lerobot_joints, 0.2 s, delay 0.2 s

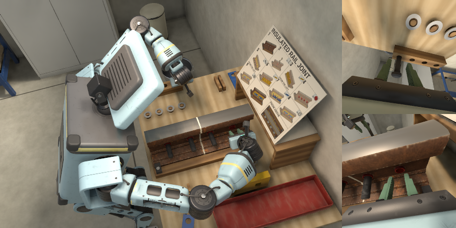R joints 107 29 -89 67 -45 55 -72, 620 -50 125, -1 82 -58, 100 1 0, 29. L joints 144 39 -129 115 -92 95 -20, 452 322 138, -1 57 -82, -100 -2 0, 40. Torso joints 407. Base. Camera 292 -763 1316, 5 61 -79, 97 -23 -12
{"right_j1.pos": 106.8, "right_j2.pos": 28.8, "right_j3.pos": -89.5, "right_j4.pos": 67.1, "right_j5.pos": -44.8, "right_j6.pos": 55.0, "right_j7.pos": -72.1, "right_grip.pos": 26, "left_j1.pos": 143.5, "left_j2.pos": 39.1, "left_j3.pos": -129.2, "left_j4.pos": 115.1, "left_j5.pos": -91.6, "left_j6.pos": 95.2, "left_j7.pos": -20.0, "left_grip.pos": 37, "t1.pos": 406.8, "forward.pos": 0.0, "left.pos": 0.0, "turn_left.pos": 0.0}

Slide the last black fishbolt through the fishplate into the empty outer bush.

{"right_j1.pos": 106.8, "right_j2.pos": 28.9, "right_j3.pos": -89.5, "right_j4.pos": 67.1, "right_j5.pos": -44.8, "right_j6.pos": 55.0, "right_j7.pos": -72.1, "right_grip.pos": 26, "left_j1.pos": 143.0, "left_j2.pos": 38.6, "left_j3.pos": -134.1, "left_j4.pos": 116.2, "left_j5.pos": -97.0, "left_j6.pos": 99.6, "left_j7.pos": -18.3, "left_grip.pos": 37, "t1.pos": 406.9, "forward.pos": 0.0, "left.pos": -0.1, "turn_left.pos": 0.0}
